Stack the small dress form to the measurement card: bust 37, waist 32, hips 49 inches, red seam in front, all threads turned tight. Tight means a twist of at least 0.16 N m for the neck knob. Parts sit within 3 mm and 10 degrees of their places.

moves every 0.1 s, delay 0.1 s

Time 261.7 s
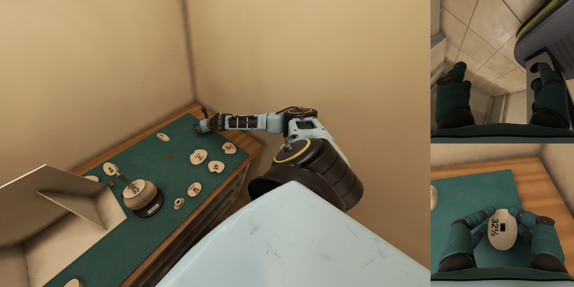C552 R479644401450562561579503562019t519482630i519517629m481532631r481468631e567579333 L475746155538590480507519598112t519566631i519434631m481434631r481566631e451620173 E454550

hold
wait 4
R499490495501495500500
R497479490501490500500
R492464481500484500500
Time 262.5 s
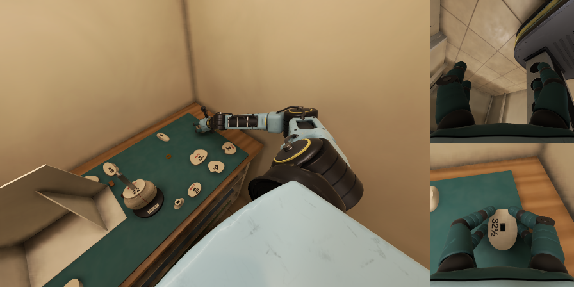C552 R479644401450562560578503563019t519482630i519517629m481532631r481468631e567579333 L475745155538590480507519598112t519566631i519434631m481434631r481566631e451620173 E454550

R487455471500481500500
R483449463500478500500
R481447457500477500500
R479447453500477500500
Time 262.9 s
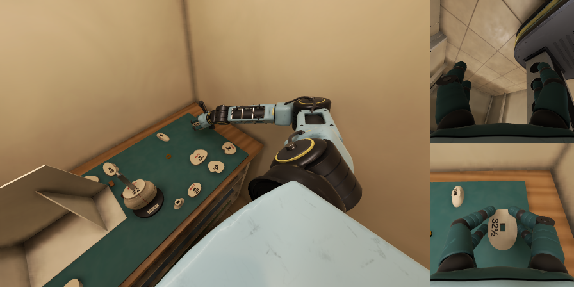C552 R475631394439562550565502576019t519482630i519517629m481532631r481468631e572570334 L475745155538590480507519598112t519566631i519434631m481434631r481566631e451620173 E454550

R478449450500477500500
R476452447499477500500
R475454446499477500500
R475456444499477500500
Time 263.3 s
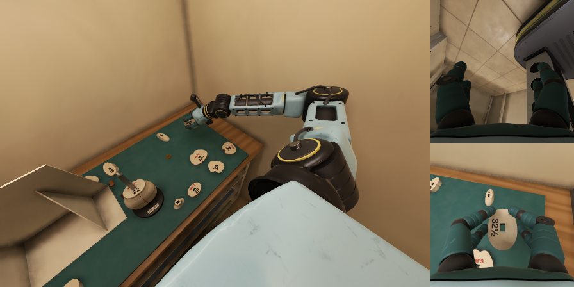C552 R467613377428562532542502591019t519482630i519517629m481532631r481468631e577561333 L475746156538590480507519598112t519566631i519434631m481434631r481566631e451620173 E454550

R475457444500477501500
R474459442500476501500
R473461441500476500500
R472463440500475500500
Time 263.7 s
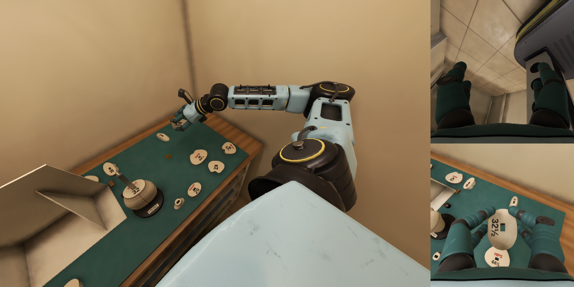C552 R459600359422562513518502598019t519482630i519517629m481532631r481468631e576560334 L475746156538590480507519598112t519566631i519434631m481434631r481566631e451620173 E454550

R472466439499475500500
R472469438499475500500
R472471437499474500500
R471474437500474500500e461513515
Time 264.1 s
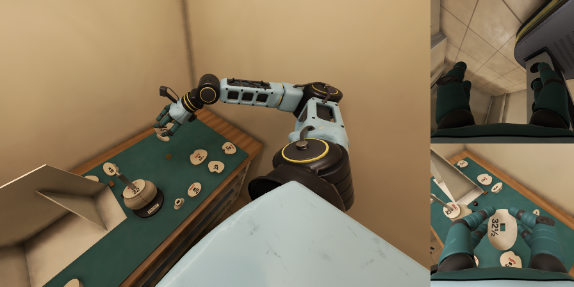C552 R452590342422562495495502600019t519482630i519517629m481532631r481468631e570563336 L475746156538590480507519598112t519566631i519434631m481434631r481566631e451620173 E454550

R471478437500474500500
R472482438500474501500
R473486439500474500500
R474490442500473500500
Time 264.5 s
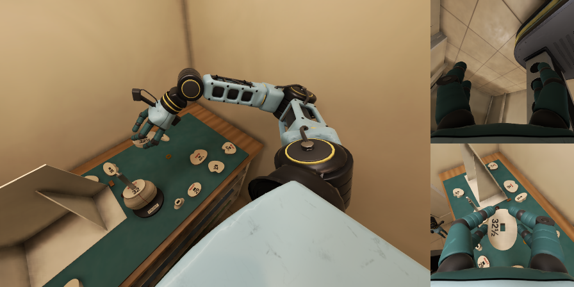C552 R442583319427562471464502593019t519482630i519517629m481532631r481468631e553568342 L475745156538590480507519598112t519566631i519434631m481434631r481566631e451620173 E454550

R476495446500474500500
R479500452500475501500
R483504460500477501500
R489506471499481501500
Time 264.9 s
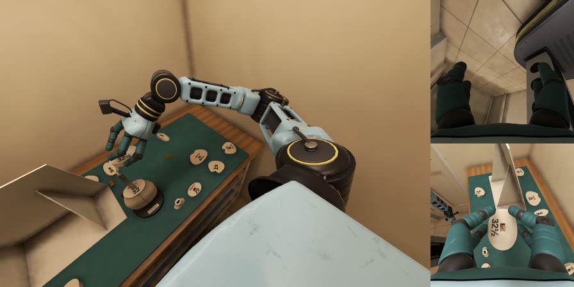C552 R435581304437563453442502581019t519482630i519517629m481532631r481468631e541571342 L475745156539590480507518598112t519566631i519434631m481434631r481566631e451620173 E454550

R494506482499485500500
R497505491500491500500
hold
hold
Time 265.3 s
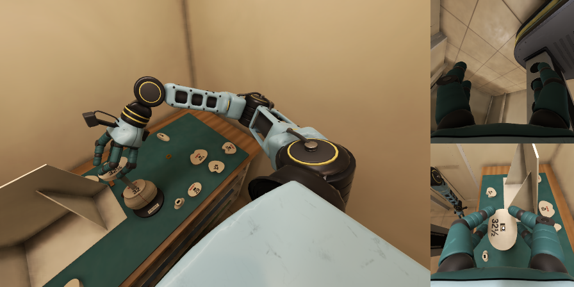C552 R432583296447562442427502568019t519482630i519517629m481532631r481468631e532574341 L475746156539590480507518598112t519566631i519434631m481434631r481566631e452620173 E454550

hold
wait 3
R502500501
hold
hold
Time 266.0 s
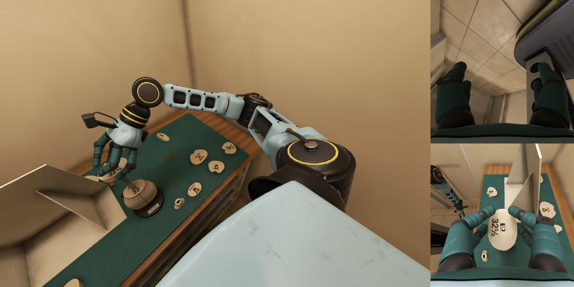C552 R432583296448562442427502568019t519482630i519517629m481532631r481468631e532574341 L475746156539590480507518598112t519566631i519434631m481434631r481566631e452620173 E454550

hold
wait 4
R500500498
R499500497
R498501497
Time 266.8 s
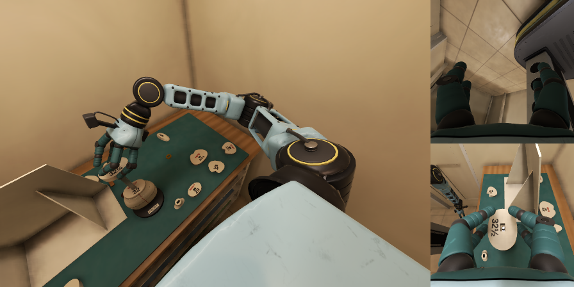C552 R432584296448562442427502568019t519482630i519517629m481532631r481468631e532574341 L475745156539590480507518598112t519566631i519434631m481434631r481566631e451620173 E454550

R499501498
R500502499
R501502500
R501505500
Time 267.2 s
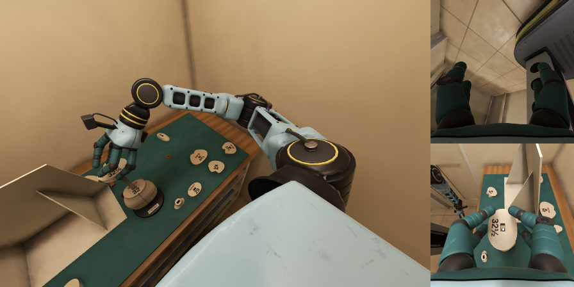C552 R431584295448562442427502568019t519482630i519517629m481532631r481468631e531574341 L475746156539590480507518598112t519566631i519434631m481434631r481566631e452620173 E454550

R501508500
R501511499
R501512499
R501511499
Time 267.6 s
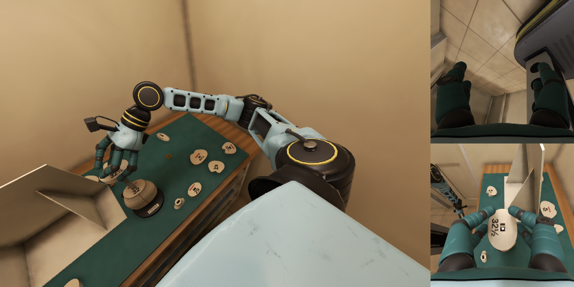C552 R431586296448562442427502568019t519482630i519517629m481532631r481468631e532575341 L475746156539590480507518598112t519566631i519434631m481434631r481566631e451620173 E454550

R501512499
R501517499e504503499
R501523499
R501533500
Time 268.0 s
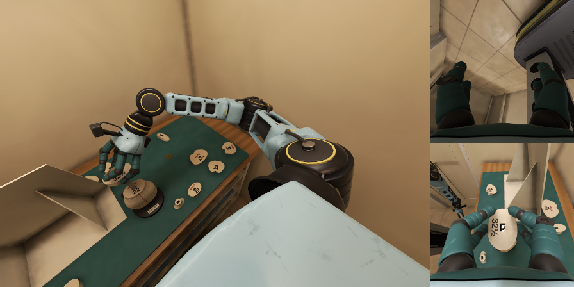C552 R431591295448562442427502568019t519482630i519517629m481532631r481468631e533577340 L475746156539590480507518598112t519566631i519434631m481434631r481566631e452620173 E454550

R501541500
R501545499
R501544499
R501536499
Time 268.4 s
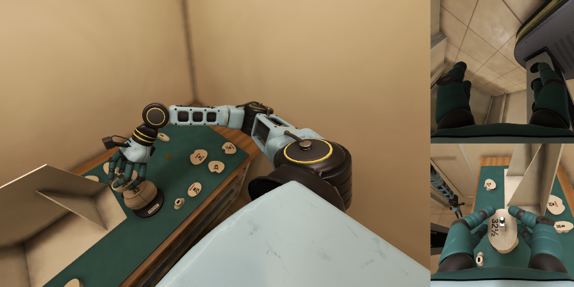C552 R431603296448562441427502568019t519482630i519517629m481532631r481468631e535581339 L475746156539590480507518598112t519566631i519434631m481434631r481566631e452620173 E454550

R502527499
R501516499t500494501i500506501m500495499r500505499
R501507500t500484502i500516502m500503500r500497500
Rt500479501i500523501m500508500r500491500
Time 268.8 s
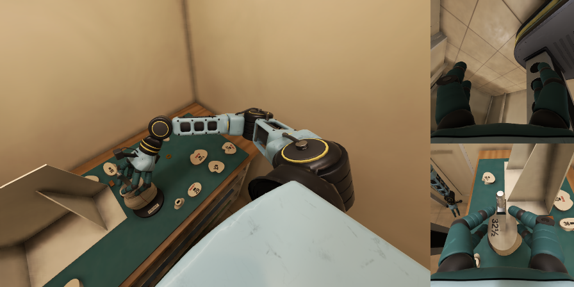C552 R431613295448562442427502568021t519481630i519518630m481533631r481468631e536585337 L475746156539590480507518598112t519566631i519434631m481434631r481566631e452620173 E454550

Rt500483500i500519501m500509500r500491500
hold
R501499499m500503500r500497500
hold
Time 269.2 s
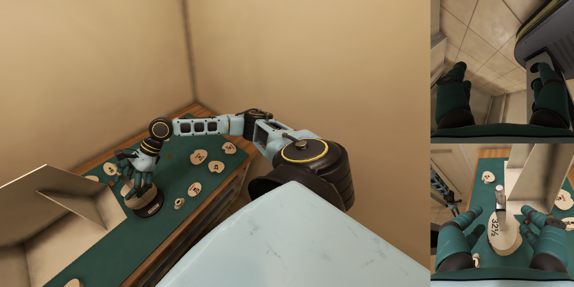C552 R431613296448562442427502568063t519460631i519539631m481541631r481459631e536585337 L475746156539590480507518598112t519566631i519434631m481434631r481566631e452620174 E454550

hold
hold
R507492506t500494500i500506500m500506500r500494500
R514483514t500489500i500511500m500511500r500489500
R523473523
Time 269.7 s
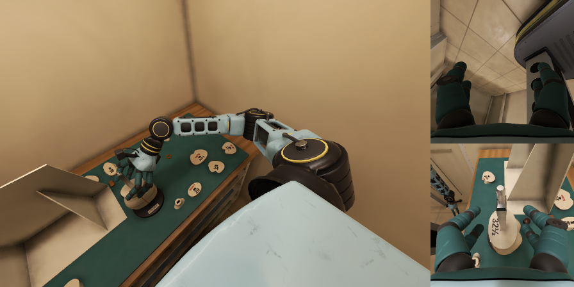C552 R432612296448562442427502568072t519455631i519544631m481544631r481456631e536585337 L475746156539590480507518598112t519566631i519434631m481434631r481566631e452620174 E454550

R531469530
R541476533
R549488534500499500500
R555502533500498500500e553480497
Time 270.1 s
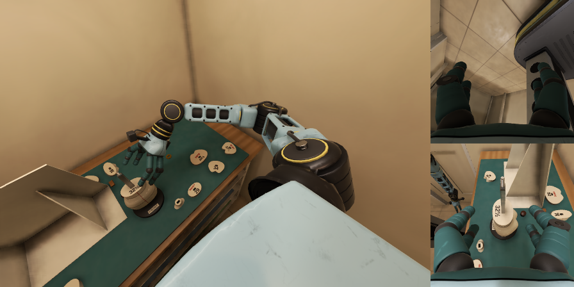C552 R442604306447562442427502568087t519448631i519552631m481552631r481448631e545580339 L475746156539590480507518598112t519566631i519434631m481434631r481566631e452620173 E454550

R558511531
R559518530500498500500
R559521528500498500500
R558525528500497500500
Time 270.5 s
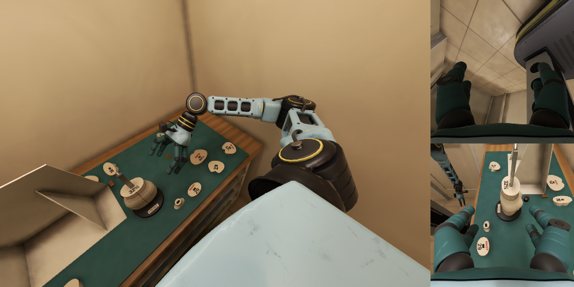C552 R462608318448562441426501567088t519448631i519552631m481552631r481448631e566572337 L475745156538590480507519598112t519566631i519434631m481434631r481566631e451620173 E454550

R557527527
R557529526500498500500
R557531526500498500500
R555533525
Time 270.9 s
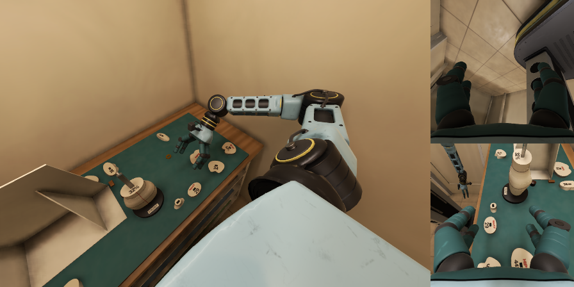C552 R478616326449561440425501566088t519448631i519552631m481552631r481448631e575566333 L475745156538590480507518598112t519566631i519434631m481434631r481566631e451620173 E454550

R553535524501498500500
R548536521501498500500
R541537518
R530534512
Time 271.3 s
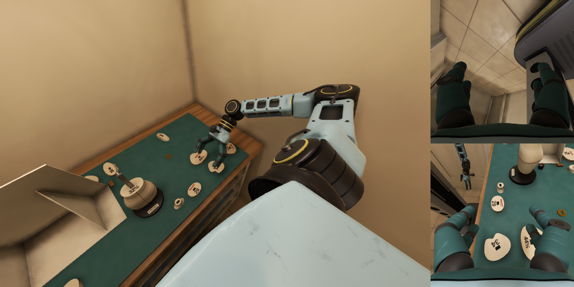C552 R494627334449561439423500564088t519448631i519552631m481552631r481448631e580560331 L475745156538590480507518598112t519566631i519434631m481434631r481566631e451620173 E454550

R519529508500499499500
R509519503
R504510500
hold
